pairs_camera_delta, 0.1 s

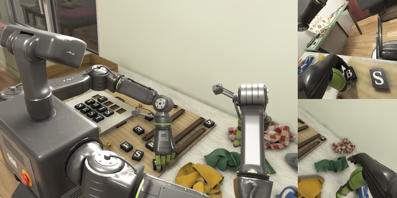R 307 116 808, -5 85 52, 66 -36 66, 96, tips 15 -12 123, 21 106 124, 4 106 125, -13 107 122, -28 104 102. L 34 240 943, -5 85 53, -6 -53 84, 24, tips 15 -19 124, 15 -73 125, 7 -43 72, -10 -40 65, -21 -39 59. Base. Camera 724, 5 -85 -52

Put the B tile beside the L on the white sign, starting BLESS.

R: position x=+0 y=+0 z=+0 | L: position x=+1 y=-14 z=-9 grip=-16 thumb thumb_x=+1 thumb_y=-13 thumb_z=-3 index index_x=+2 index_y=+13 index_z=-3 middle middle_x=+0 middle_y=+0 middle_z=-3 ring ring_x=+0 ring_y=+0 ring_z=-3 little little_x=+1 little_y=+0 little_z=-3 | base forward=+0 left=+0 turn_left=+0.0
